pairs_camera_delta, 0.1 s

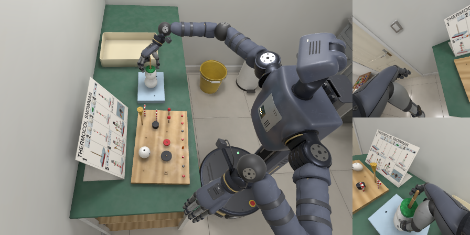R -146 -276 1258, 2 81 59, -93 24 -29, 72, tips 15 3 124, 24 90 125, 7 90 125, -10 41 64, -21 39 57. L 83 263 721, -7 54 84, 87 -37 31, 96, tips 15 12 123, 21 -106 124, 4 -106 125, -13 -107 122, -28 -104 102. Base. Camera 1090, 7 -54 -84

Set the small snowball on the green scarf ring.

R: position x=+0 y=+0 z=+0 grip=-1 thumb thumb_x=+0 thumb_y=+0 thumb_z=+0 index index_x=+0 index_y=+0 index_z=+0 middle middle_x=+0 middle_y=+0 middle_z=+0 ring ring_x=+0 ring_y=+0 ring_z=+2 little little_x=+1 little_y=+0 little_z=+2 | L: position x=+0 y=+0 z=+0 | base forward=+0 left=+0 turn_left=+0.0
